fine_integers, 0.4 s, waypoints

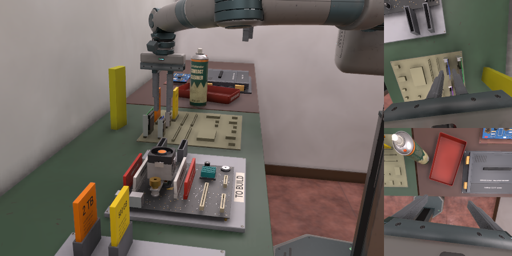R 475 -297 270, 0 0 -100, 0 -100 0, 128. L 645 305 95, 0 1 -100, 99 13 0, 27. Base. Camera 265 1342 411, 25 -91 -33, -96 -27 3
47474,-29699,27026,-31412,7,38,12800,64477,30463,9526,-20657,-23592,-115,2668,0,0,0

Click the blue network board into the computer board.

47488,-29700,27007,-31413,5,48,12800,64435,30578,4517,-20702,-23650,43,2668,-1,-11,0
